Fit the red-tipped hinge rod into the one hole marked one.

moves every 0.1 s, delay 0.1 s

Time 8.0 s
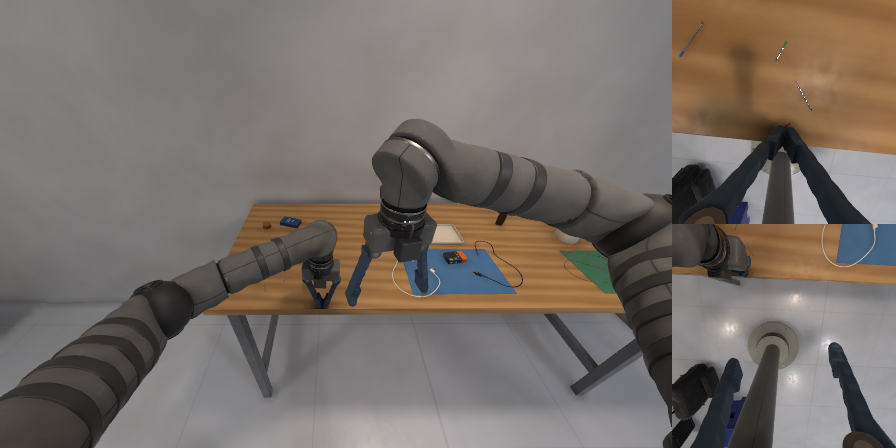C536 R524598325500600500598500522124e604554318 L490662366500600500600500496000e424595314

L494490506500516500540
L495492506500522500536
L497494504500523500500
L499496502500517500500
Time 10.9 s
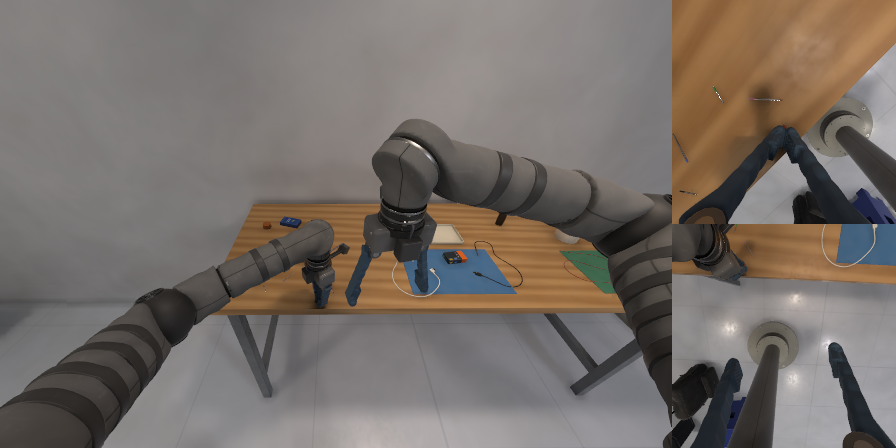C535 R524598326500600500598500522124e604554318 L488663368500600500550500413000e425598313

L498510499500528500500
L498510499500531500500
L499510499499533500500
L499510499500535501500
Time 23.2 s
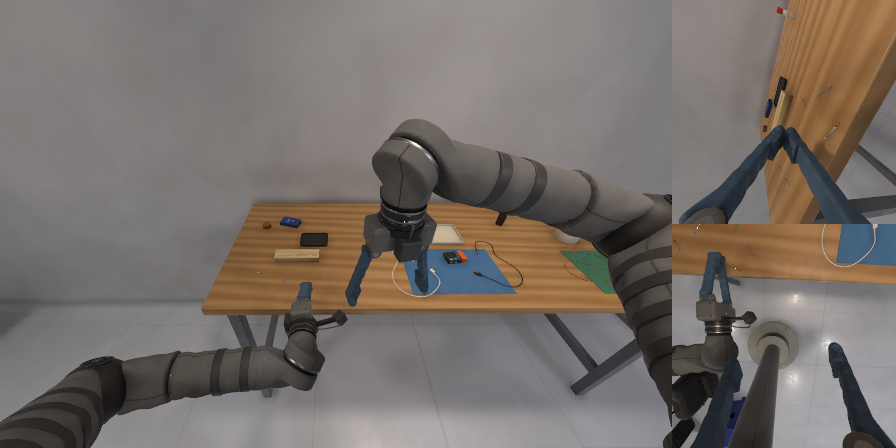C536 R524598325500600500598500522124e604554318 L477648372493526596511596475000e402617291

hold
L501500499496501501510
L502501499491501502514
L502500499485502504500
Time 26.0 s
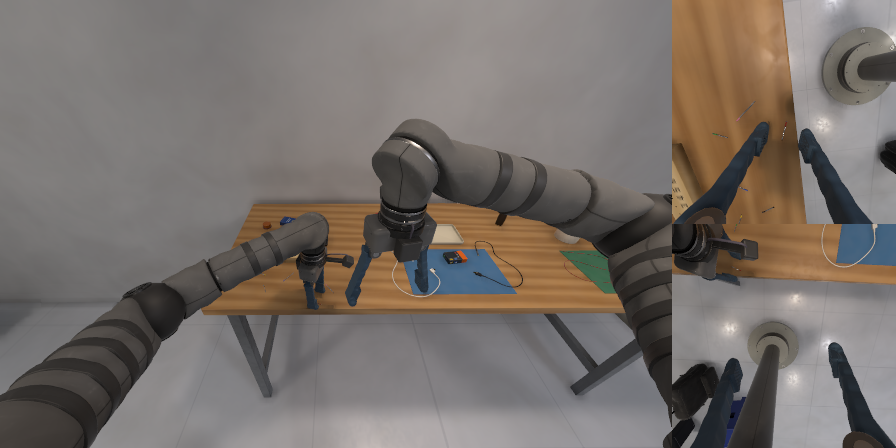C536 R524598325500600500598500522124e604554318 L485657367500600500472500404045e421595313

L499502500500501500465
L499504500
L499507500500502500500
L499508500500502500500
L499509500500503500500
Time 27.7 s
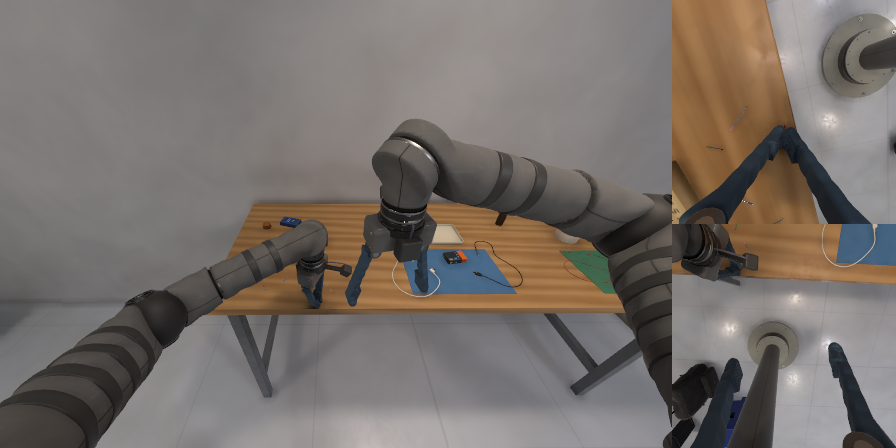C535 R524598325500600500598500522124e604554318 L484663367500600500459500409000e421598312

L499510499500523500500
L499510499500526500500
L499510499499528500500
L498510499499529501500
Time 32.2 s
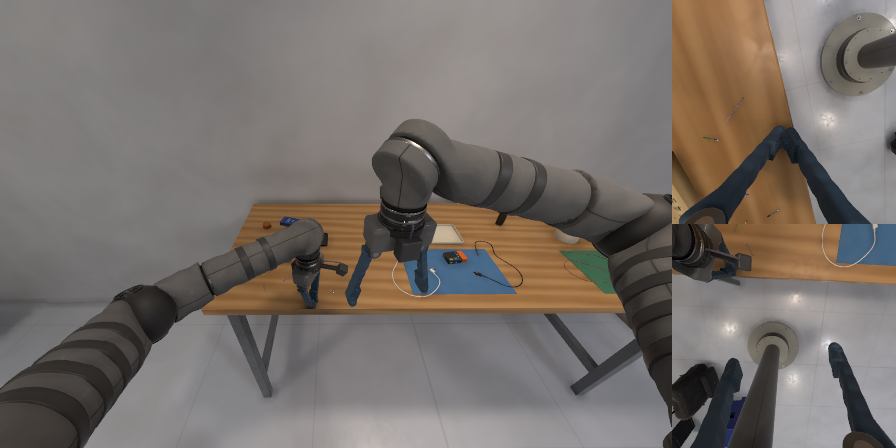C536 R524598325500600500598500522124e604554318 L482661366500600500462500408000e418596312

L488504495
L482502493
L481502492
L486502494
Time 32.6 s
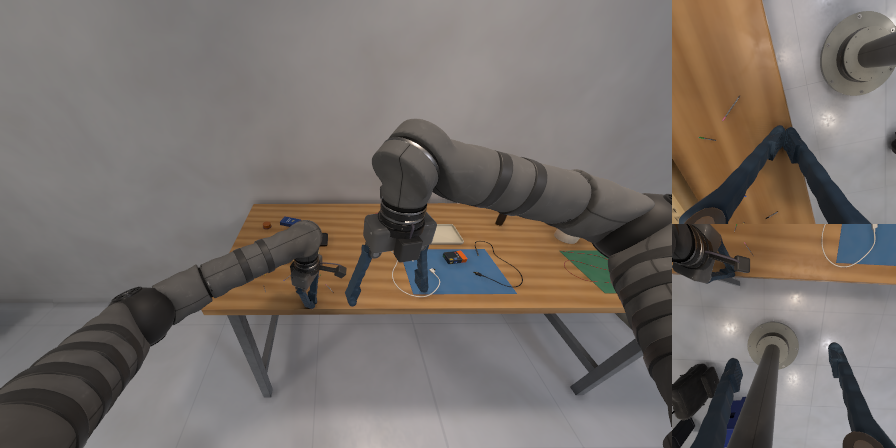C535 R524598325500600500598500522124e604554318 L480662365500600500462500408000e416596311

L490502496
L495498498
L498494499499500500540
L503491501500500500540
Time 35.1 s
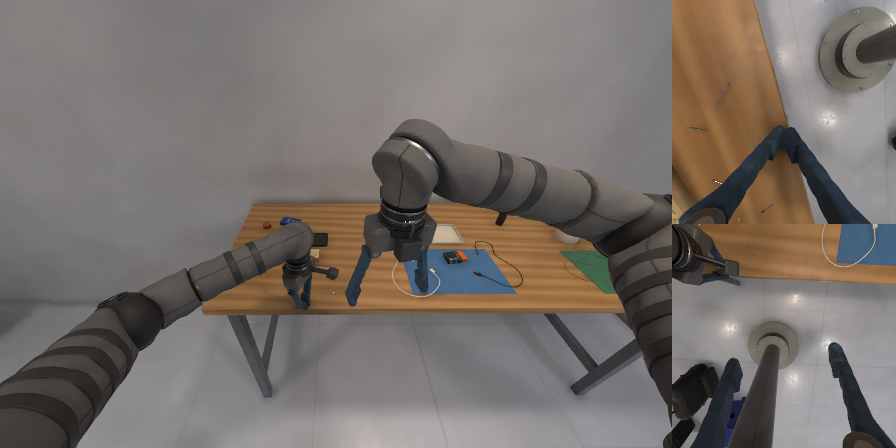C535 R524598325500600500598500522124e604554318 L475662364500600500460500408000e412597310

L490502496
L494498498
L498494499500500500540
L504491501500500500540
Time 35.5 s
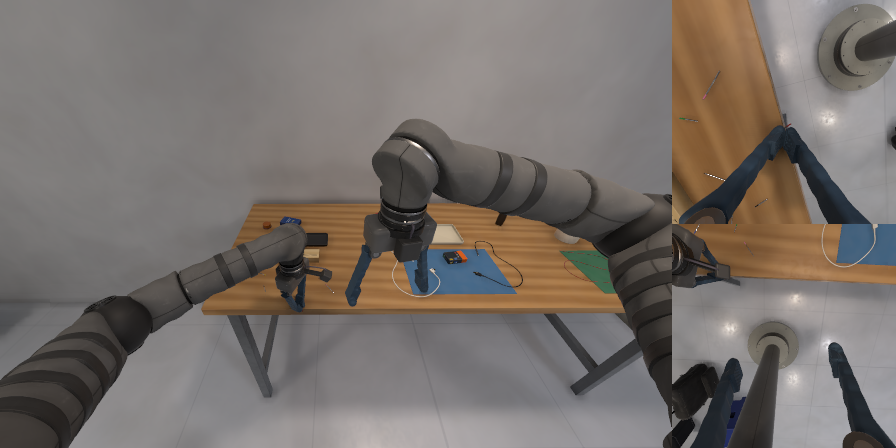C535 R524598325500600500598500522124e604554318 L471662363500600500460500408000e408598308

L508490501500500500540
L508492502500500500540
L505494501500500500540
hold
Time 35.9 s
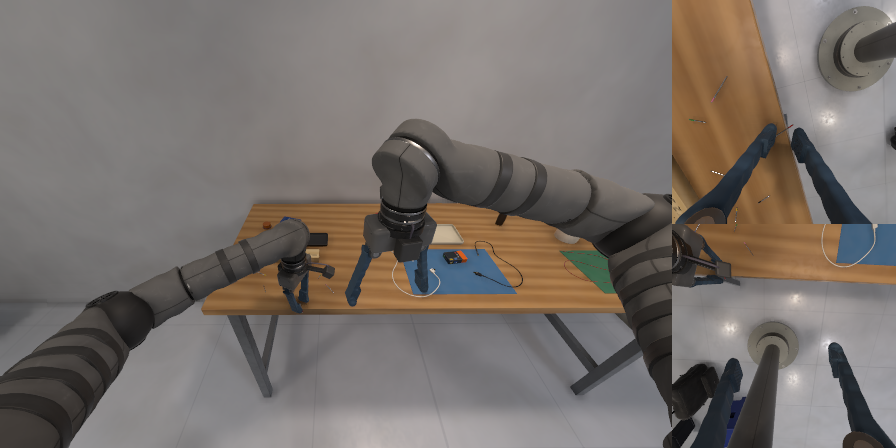C536 R524598325500600500598500522124e604554318 L473659363500600500460500408037e409596309

L500498500
hold
hold
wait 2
L501499497504500500492
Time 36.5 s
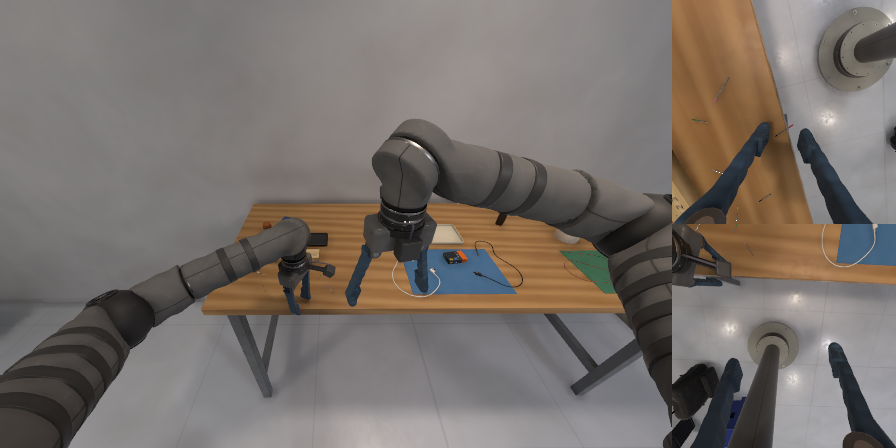C536 R524598325500600500598500522124e604554318 L474658363500600500460500408042e409595309

L503498495510500499483
L504497491516501499500
L504497490519501498480
L504497489522501498500
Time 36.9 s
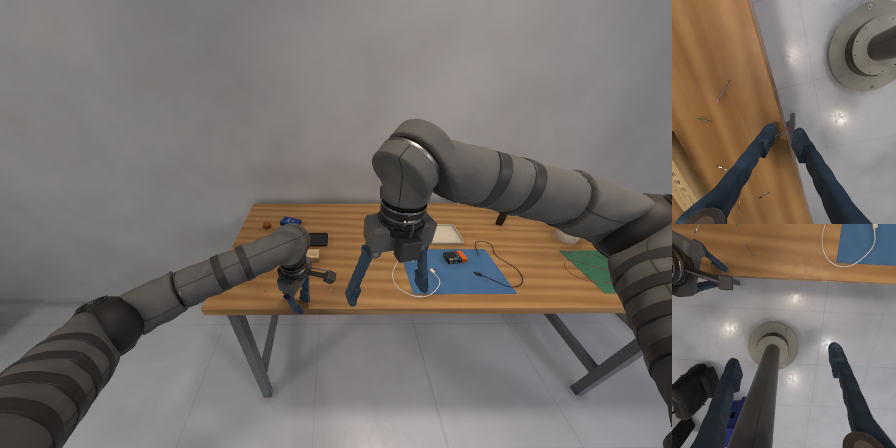C536 R524598325500600500598500522124e604554318 L474658361501599512460511409021e406597307

L503498489523501498500
L503499489524501498500
L502500489524501498496
L502501490524501498500
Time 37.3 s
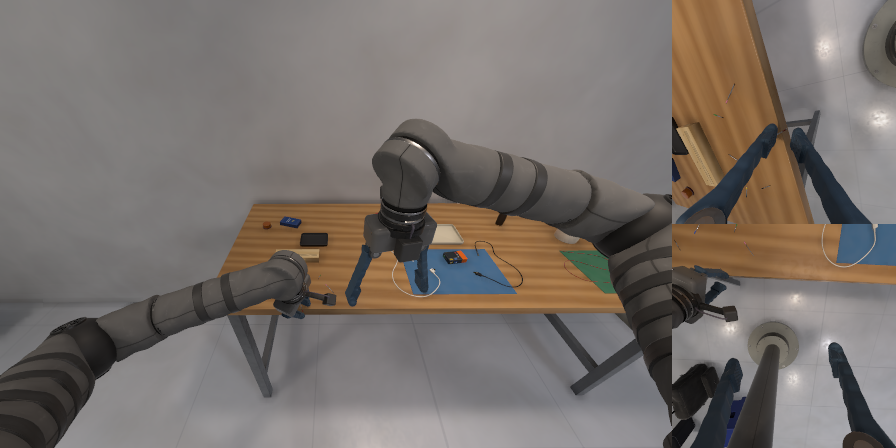C536 R524598325500600500598500522124e604554318 L475657358503592538459536416017e398602300

L501502491524502498500
L502503492524502498500
L501503494524501498497
L502504495524501498500
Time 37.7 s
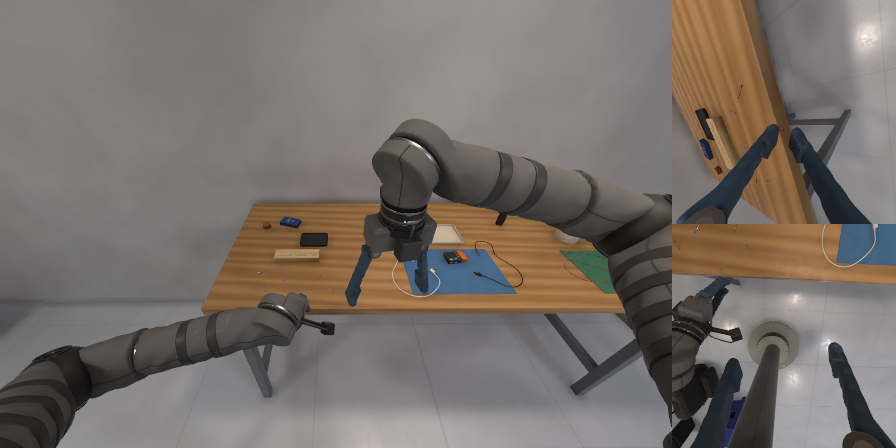C536 R524598325500600500598500522124e604554318 L476658355506578562459558430014e393609292

L502505497524501499500
L503505498525501499500
L503505500525501499500
L502505502525501498500
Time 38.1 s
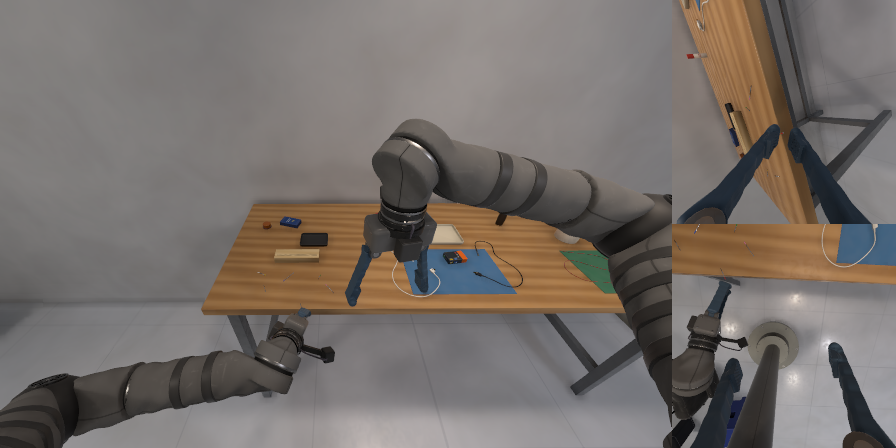C536 R524598325500600500598500522124e604554318 L477660354507558581459576449013e391616284

L502505505525501498500
L501506508523501499500
L501506510521501499500e508510495
L500504511516501499500
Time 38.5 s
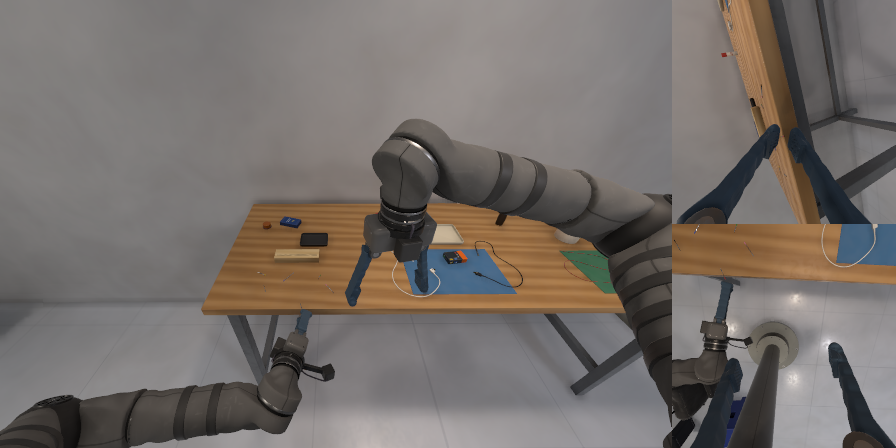C536 R524598325500600500598500522124e604554318 L477661356509534594460587472013e391621278

L499503511512501499500
L498501511
L497500510503500500500
L497500509
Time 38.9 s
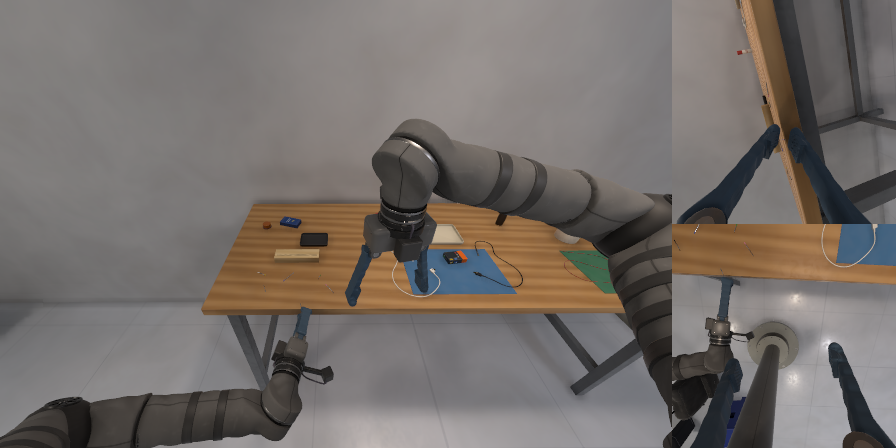C536 R524598325500600500598500522124e604554318 L477663359510521597461591484013e393623278

L497500508
L497500505
hold
hold
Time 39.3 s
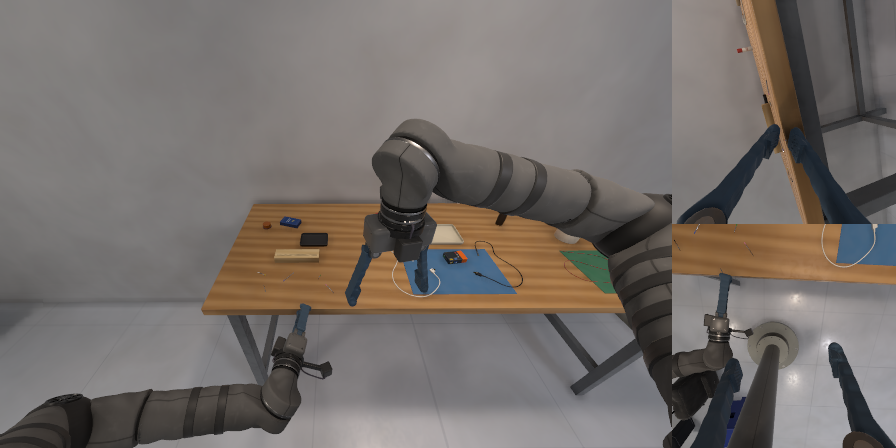C536 R524598325500600500598500522124e604554318 L476663361509521597461591484013e393622278

hold
L500500500500500500487
hold
hold
hold
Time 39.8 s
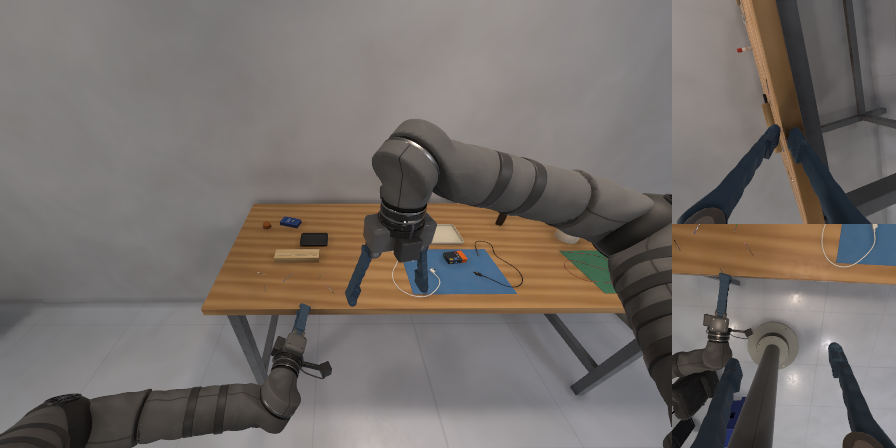C536 R524598325500600500598500522124e604554318 L476662362510521597461591484004e393622278

hold
hold
L500495500
L500490500
L499484501500499498500
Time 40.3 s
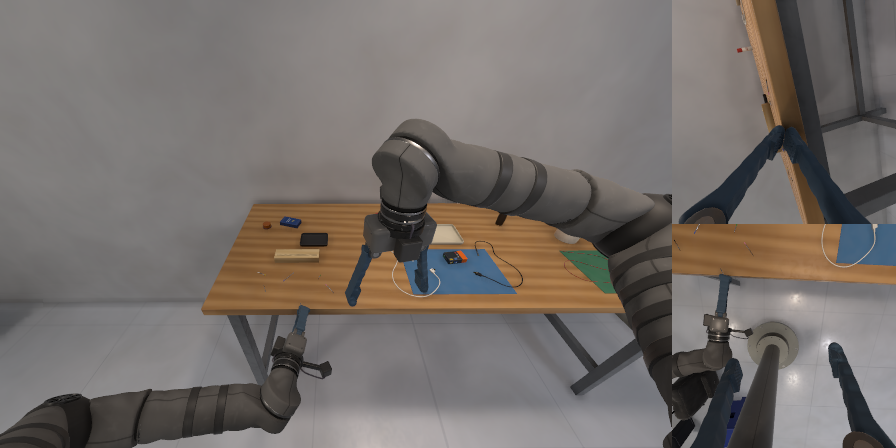C536 R524598325500600500598500522124e604554318 L476662361510521597461591484000e393622278

L498481503499498496500
L496480507498496492500
L495481511498494488500e500498502
L492482515497491484500e502499502
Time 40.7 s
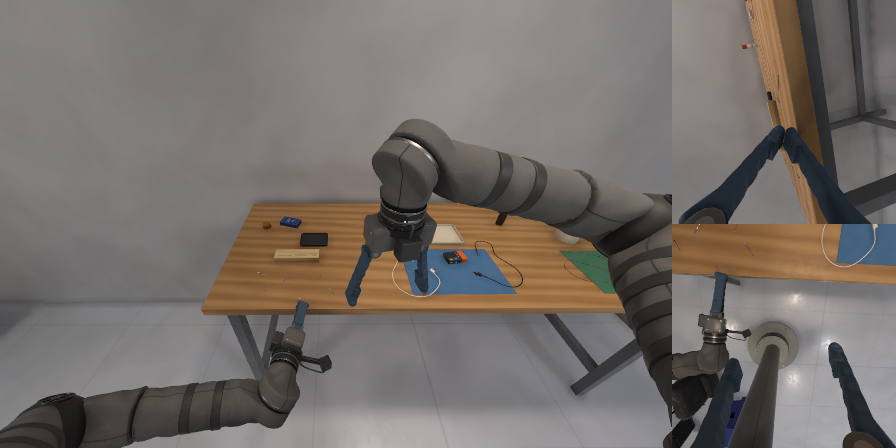C536 R524598325500600500598500522124e604554318 L475657362509522597465592482000e392621278

L491483518496490481500
L490483519496490480500
L490484520496490479500
L490485519496490479500
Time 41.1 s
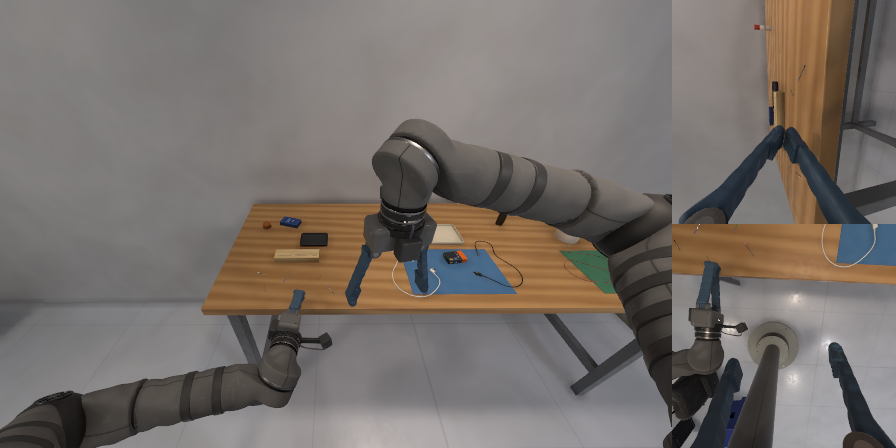C536 R524598325500600500598500522124e604554318 L472651368503525597486596476000e392621279

L490485519496489479500
L490486519495489479500
L490486520496489479500e507502504
L489488521496490479500
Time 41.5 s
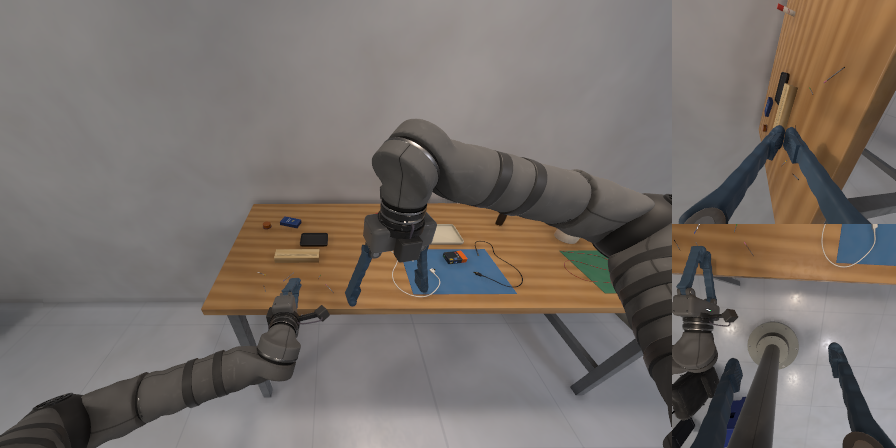C536 R524598325500600500598500522124e604554318 L469645374498529596513595471000e394622279

L489489522496490480500
L488491523495490480500
L488493524495489479500
L488494524496489479500
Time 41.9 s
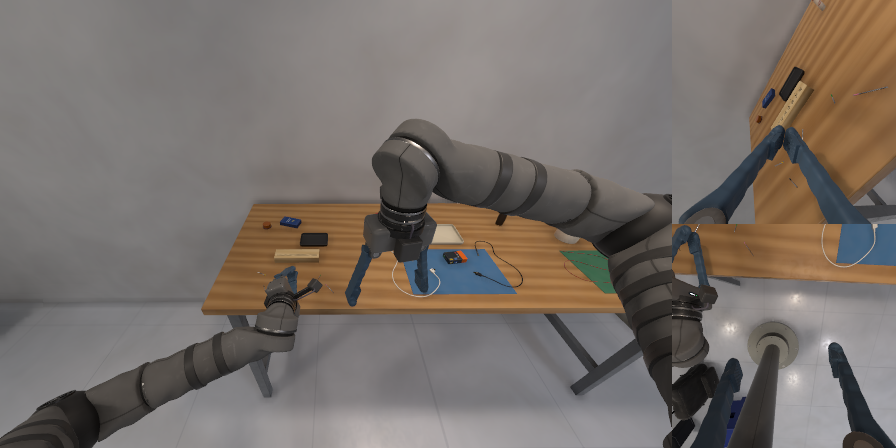C536 R524598325500600500598500522124e604554318 L465642382494535594539587470000e396622280

L489494523496489479500
L488494523496490479500
L488494523496490479500e507497508
L488494524496490479500
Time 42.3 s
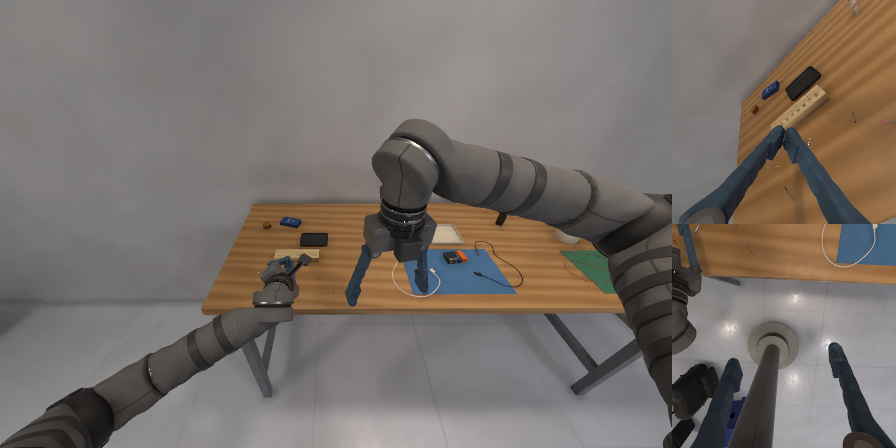C536 R524598325500600500598500522124e604554318 L461640390492541591563573472000e399623282

L488494524496490480500
L489494524496490479500
L489496523495490479500
L488498523495489479500
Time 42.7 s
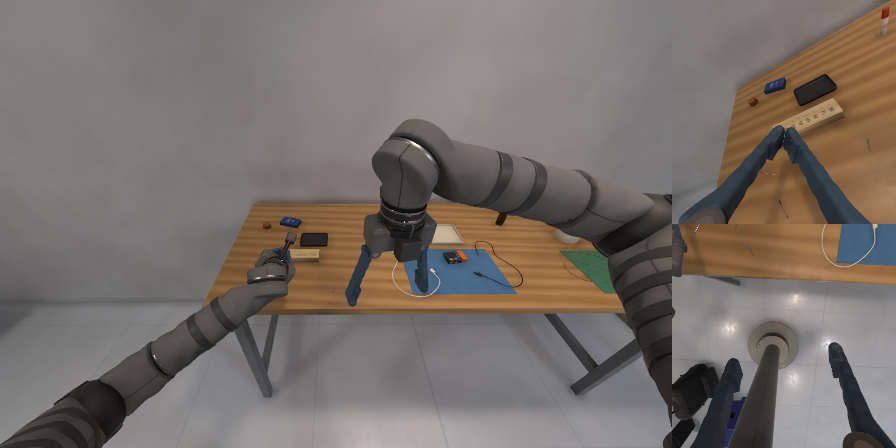C536 R524598325500600500598500522124e604554318 L457638398492548588581554478000e402622285

L488500524496489479500
L489502524496489479500
L488504524496490480500
L489504523496490480500e507494510
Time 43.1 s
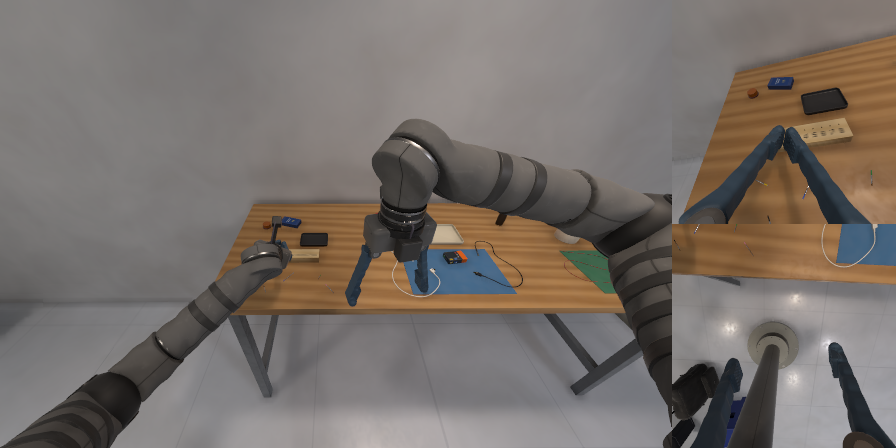C536 R524598325500600500598500522124e604554318 L453638406494554584594531487000e406622288

L489505522496490481500
L491504520497491482500
L492504516497493486500
L495503510498496491500
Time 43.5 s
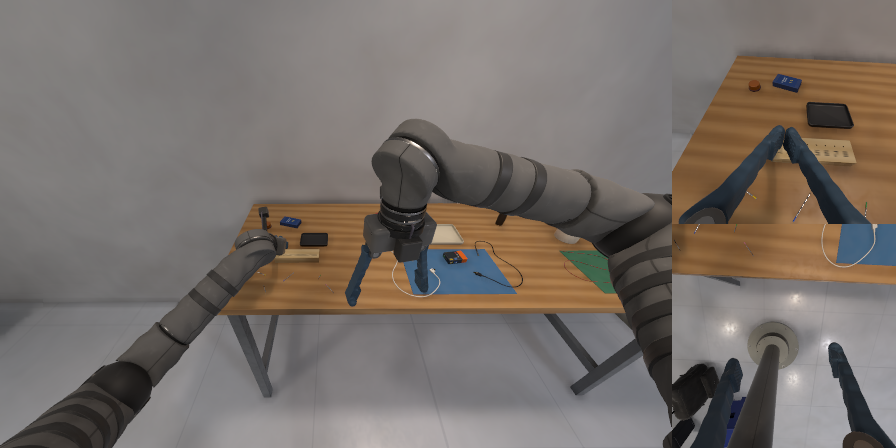C536 R524598325500600500598500522124e604554318 L450639414497559581600508497000e409620292

hold
hold
hold
L500504501
L500509501
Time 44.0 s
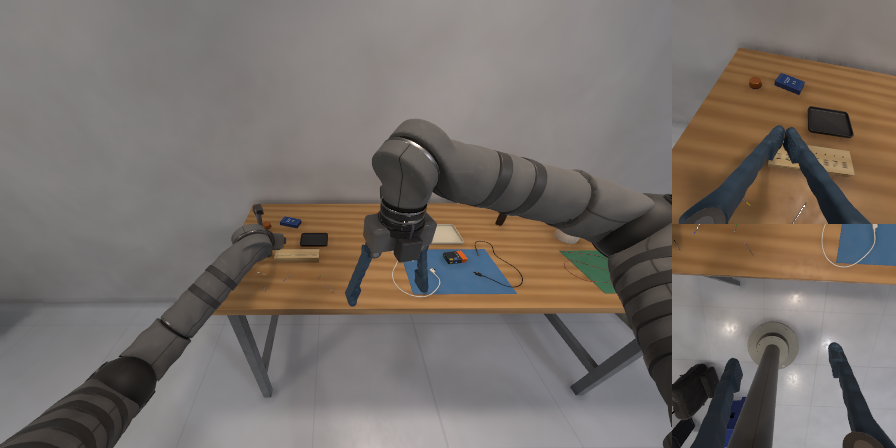C536 R524598325500600500598500522124e604554318 L448640416499560580600500501000e409619293

L500515501
L500517501
L500517501
L500515501
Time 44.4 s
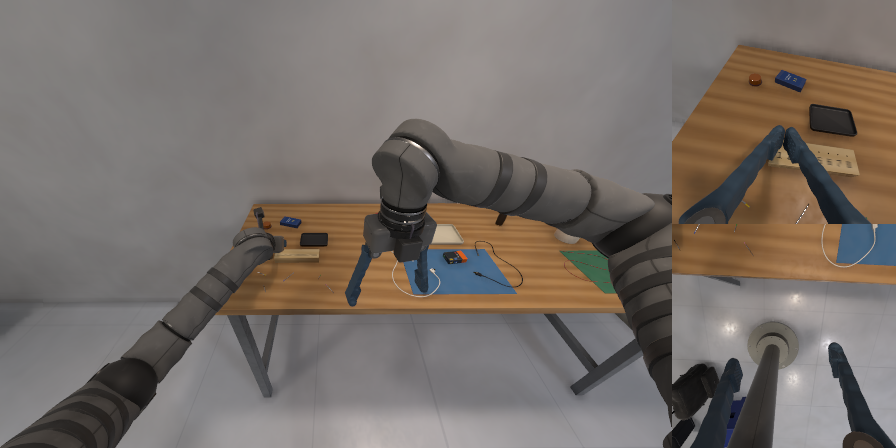C536 R524598325500600500598500522124e604554318 L448644417499560580600500501000e410620292

L500512500
L500509500
hold
L500503500
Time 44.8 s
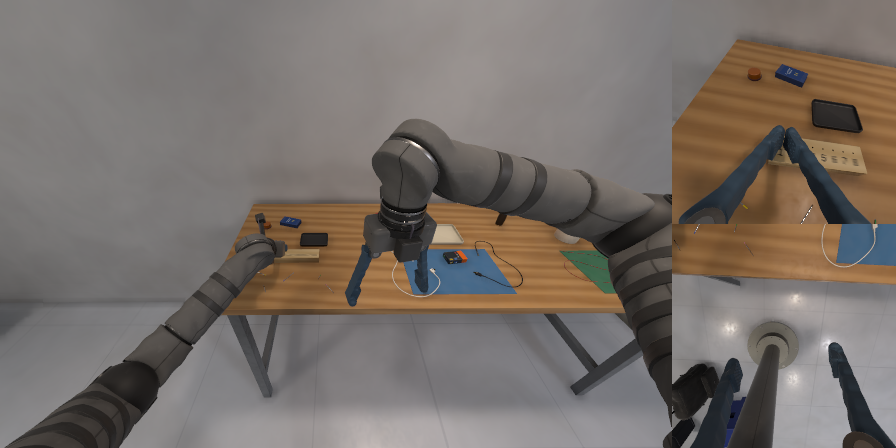C536 R524598325500600500598500522124e604554318 L448648417499560580600500501000e411621291

L500501500
hold
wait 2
L500501500
L500502500
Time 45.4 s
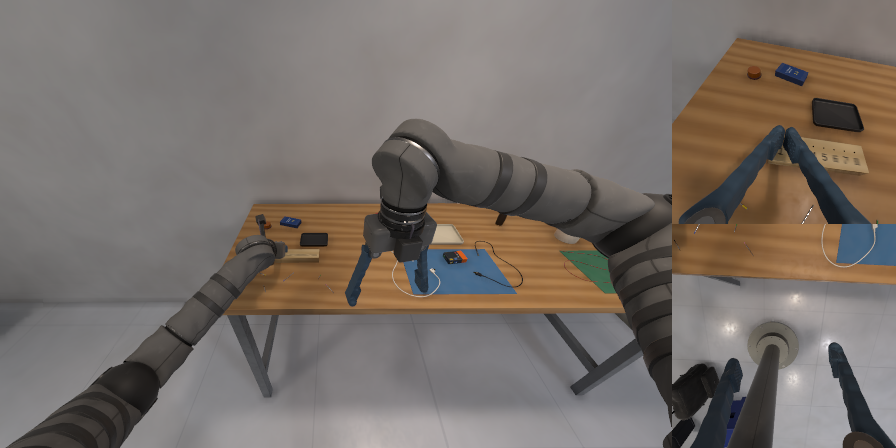C536 R524598325500600500598500522124e604554318 L448649417499560580600500501000e411622291

L500503500
L500504500
L500504500
L500504500
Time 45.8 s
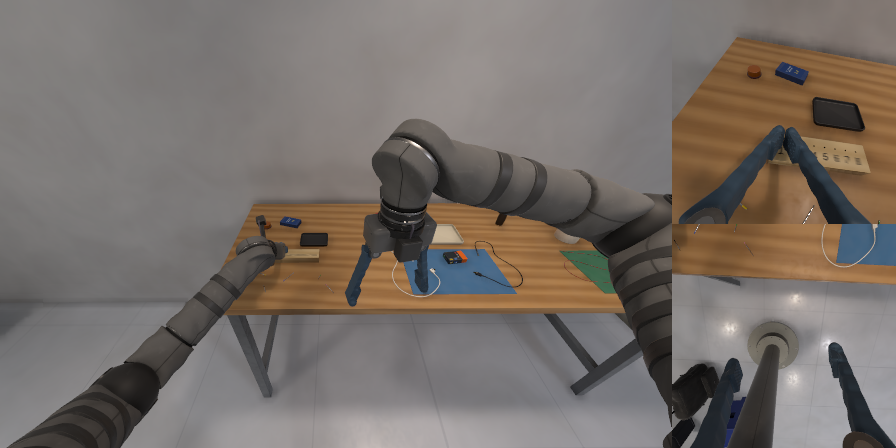C536 R524598325500600500598500522124e604554318 L448650417499560580600500501000e411622291

hold
L500500500
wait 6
L500500499
L500501498
L500501497
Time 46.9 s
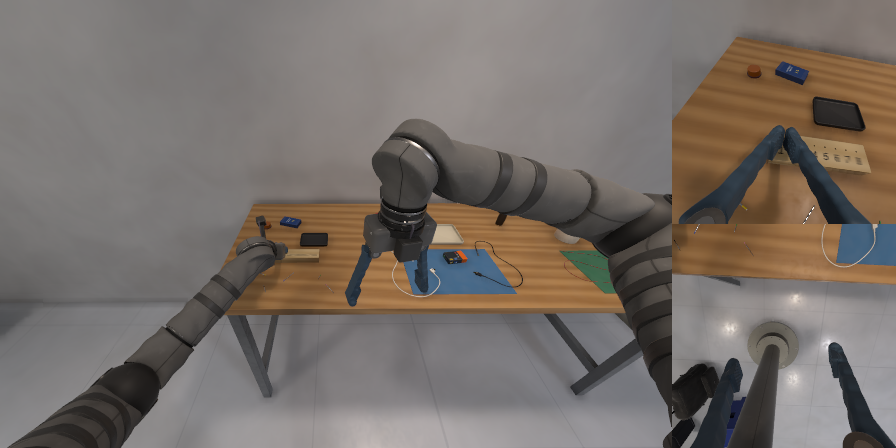C536 R524598325500600500598500522124e604554318 L448650417499560580600500501000e411622291

L500501497
L500501497
L500501497499500500500
L500502499493500500500
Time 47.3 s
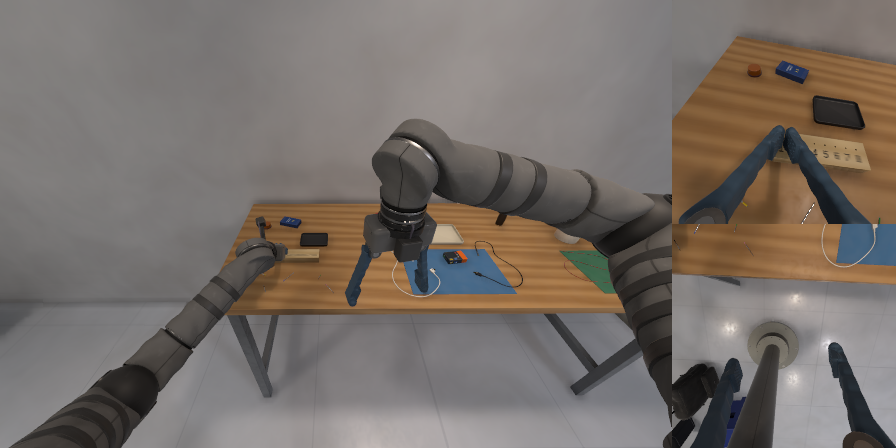C536 R524598325500600500598500522124e604554318 L448650416499560580600500501000e411622290

L500501502486500500500
L500500505481500500500
L500501505479500500500
L500501505478500500500
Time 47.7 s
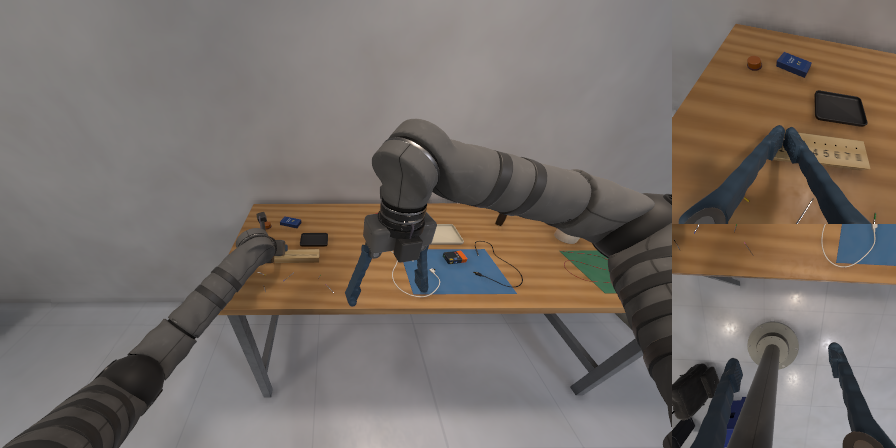C535 R524598325500600500598500522124e604554318 L448651416499569572600500501000e413619295

L500501504479500500500
L501500502485500500500
hold
hold
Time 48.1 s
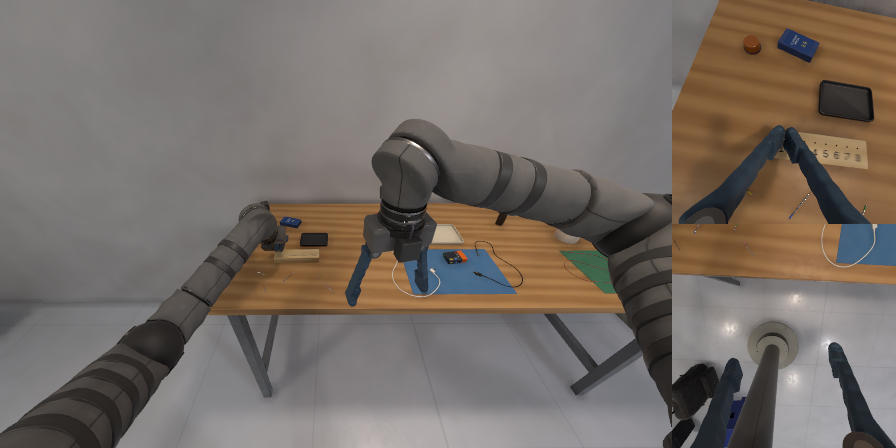C536 R524598325500600500598500522124e604554318 L448651418500584554600500501000e420609305

hold
hold
L499501501498500499500
L499502502494500498500
L499503502492500498500
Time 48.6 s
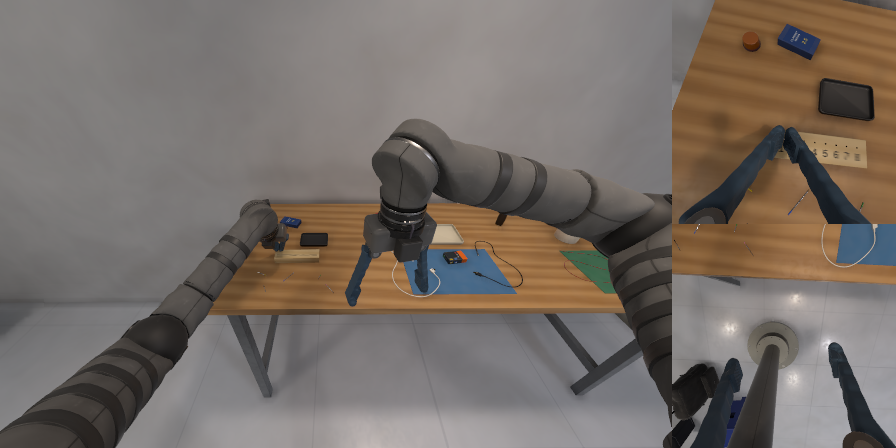C536 R524598325500600500598500522124e604554318 L448651417500586552600500501000e421608306

L500503502
L501505500
L500505500
L500505500
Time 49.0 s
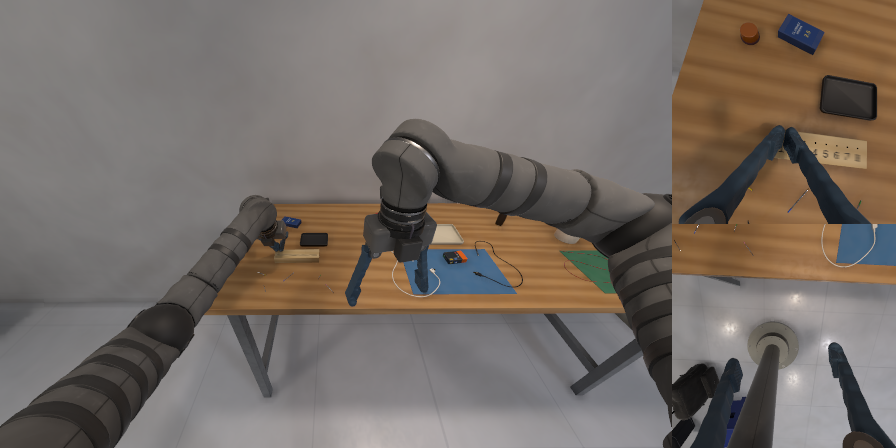C536 R524598325500600500598500522124e604554318 L448652418501589545600498501000e424604309

L500505500
L500505500
L500506500
L500505500
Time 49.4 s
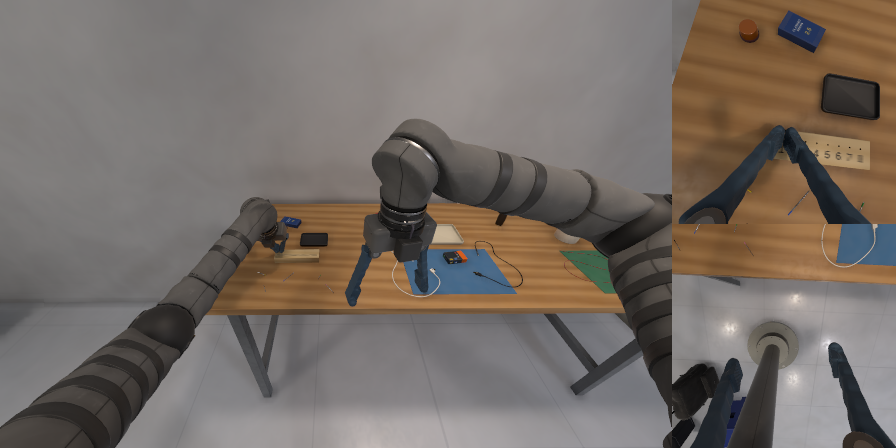C536 R524598325500600500598500522124e604554318 L448654418501589545600498501000e424605309

hold
L500500500
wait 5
L500500500500500500519
hold
hold
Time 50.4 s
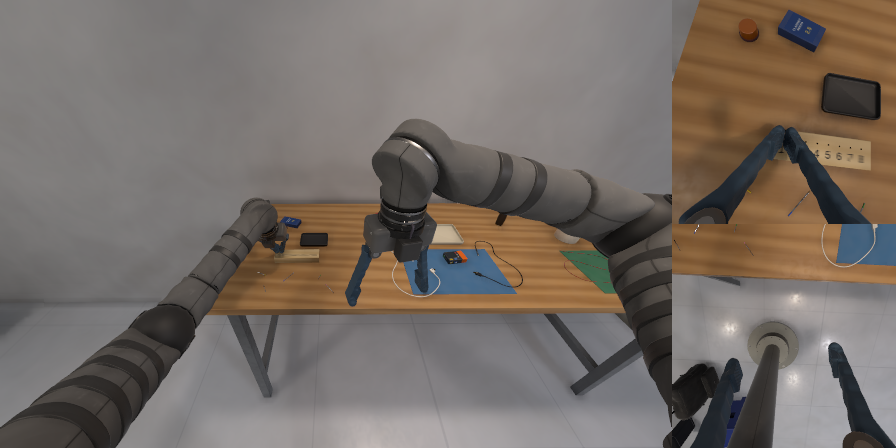C536 R524598325500600500598500522124e604554318 L448654418501589545600498501000e424605309

hold
hold
hold
L500499499500500499509
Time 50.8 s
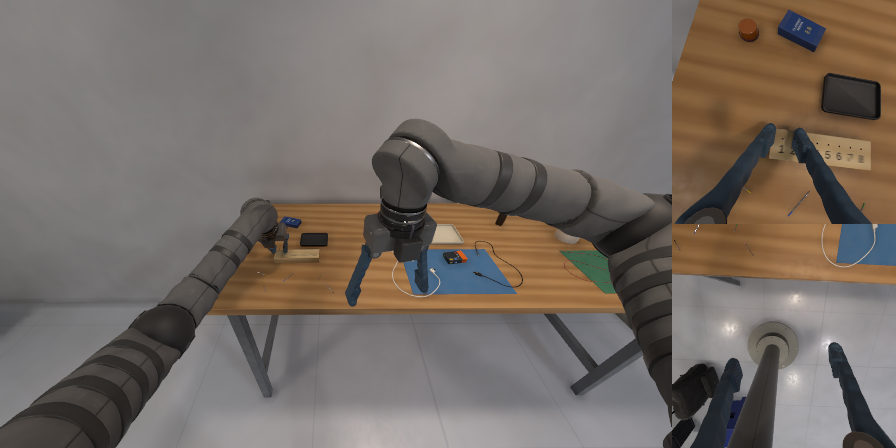C536 R524598325500600500598500522124e604554318 L448654418501589545600498501025e424605309

L499495497
L499490495500500500513
L499484491
L500479487500500500514
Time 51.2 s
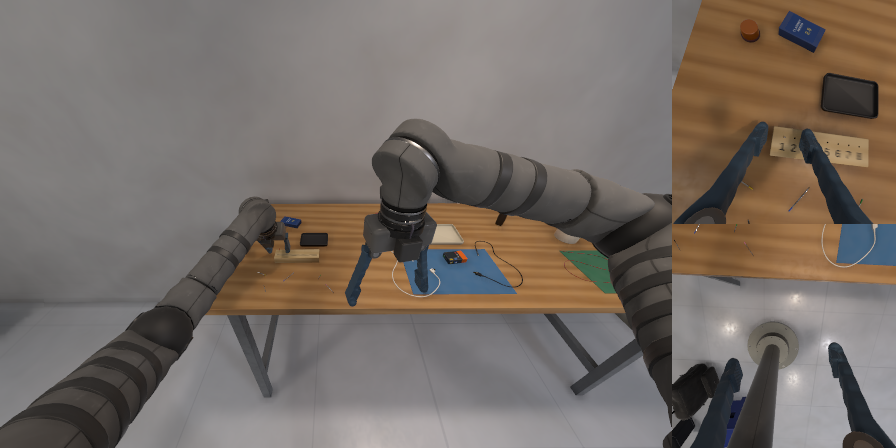C536 R524598325500600500598500522124e604554318 L448652417501589546600498501047e423605308

L501473483
L500469479499500500512
L500465476
L500465475499500500507
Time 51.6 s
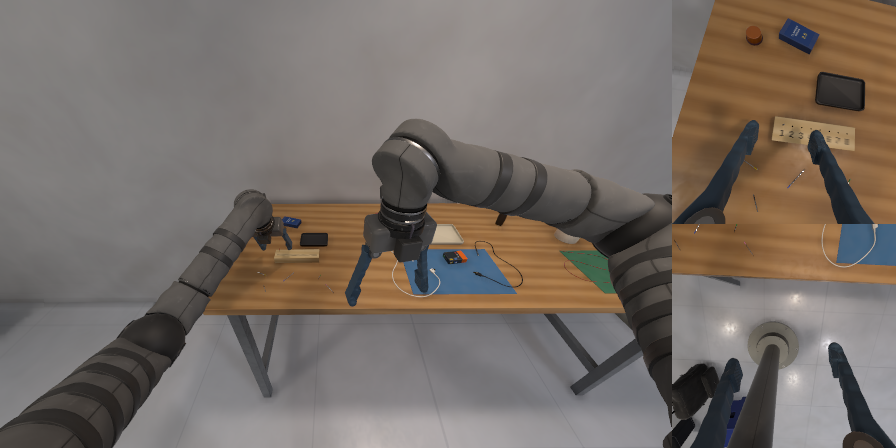C536 R524598325500600500598500522124e604554318 L448643411501589546600498501073e420608306

L500468477
L500475482
L500484489
hold
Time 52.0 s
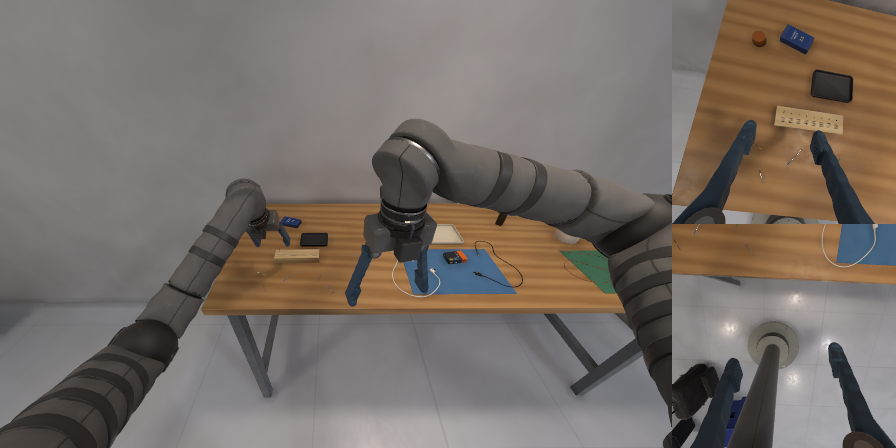C536 R524598325500600500598500522124e604554318 L448633404502589546600498501080e417609304

hold
hold
hold
hold
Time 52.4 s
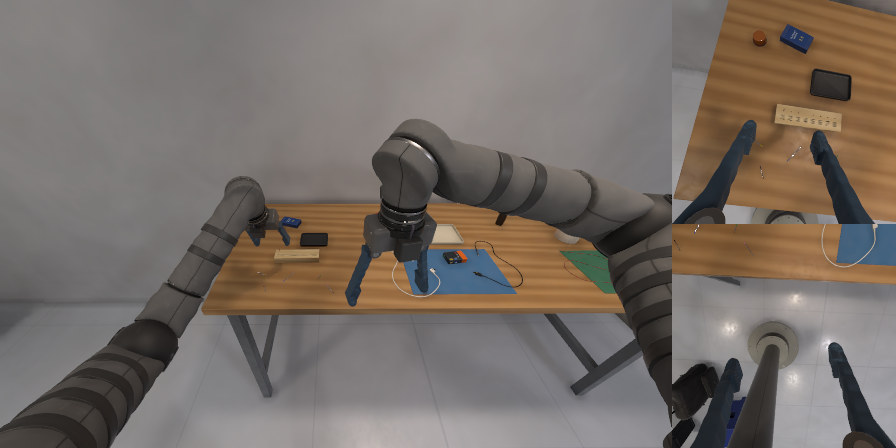C536 R524598325500600500598500522124e604554318 L448632403502589545600498501080e417609304

hold
hold
hold
hold
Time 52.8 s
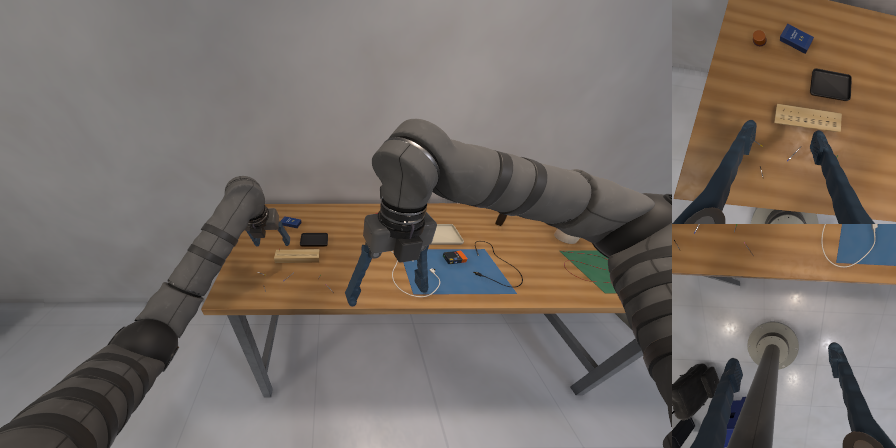C536 R524598325500600500598500522124e604554318 L448632403502589545600498501080e417609304

hold
hold
hold
hold
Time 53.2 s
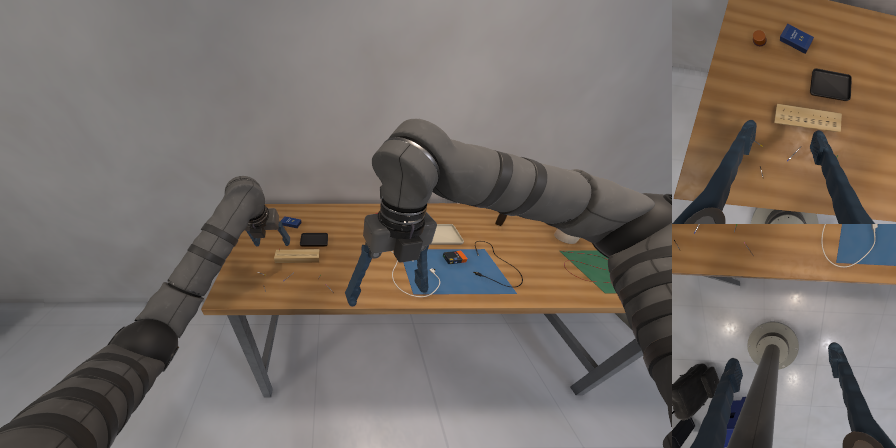C536 R524598325500600500598500522124e604554318 L448632403502589545600498501080e417609304

done
